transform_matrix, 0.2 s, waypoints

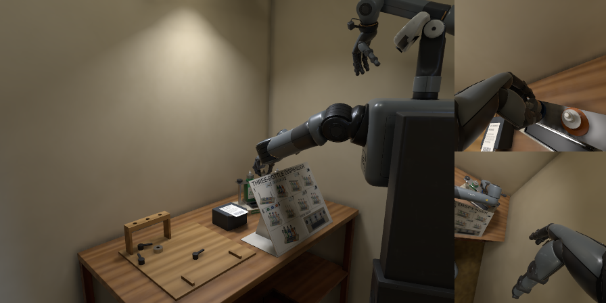R 385 117 691, -6 -39 -92, 89 39 -23, 96, tips 17 -13 122, 29 106 123, 6 107 125, -18 107 121. L 569 544 180, -1 1 -100, -12 -99 -1, 27, tips 21 -24 124, 25 -69 125, 6 -67 124, -14 -43 56. Base. Camera -967 268 653, 93 29 -23, 29 -96 -1
right matrix: -0.448 0.891 -0.065 0.385 0.833 0.390 -0.393 0.117 -0.325 -0.230 -0.917 0.691; gripper: 0.096; thumb: 0.017 -0.013 0.122; index: 0.029 0.106 0.123; middle: 0.006 0.107 0.125; ring: -0.018 0.107 0.121
left matrix: 0.993 -0.117 -0.007 0.569 -0.117 -0.993 0.010 0.544 -0.008 -0.009 -1.000 0.180; gripper: 0.027; thumb: 0.021 -0.024 0.124; index: 0.025 -0.069 0.125; middle: 0.006 -0.067 0.124; ring: -0.014 -0.043 0.056
base: 0.000 0.000 0.000

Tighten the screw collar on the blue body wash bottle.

right matrix: -0.449 0.891 -0.066 0.387 0.833 0.390 -0.393 0.117 -0.324 -0.231 -0.917 0.690; index: 0.029 0.106 0.124
left matrix: 0.995 -0.096 -0.007 0.572 -0.096 -0.995 0.009 0.544 -0.008 -0.009 -1.000 0.179; gripper: 0.029; thumb: 0.021 -0.024 0.123; index: 0.025 -0.070 0.125; middle: 0.006 -0.068 0.124; ring: -0.013 -0.043 0.056
